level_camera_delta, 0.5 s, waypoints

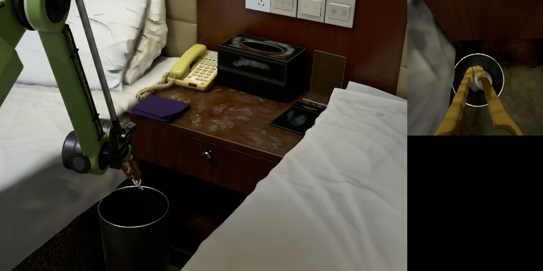R -203 1050 1624, 18 83 54, 95 0 -31, 1. Camera 1463, 0 49 87, 100 0 0

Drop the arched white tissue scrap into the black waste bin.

R500503501500499500537
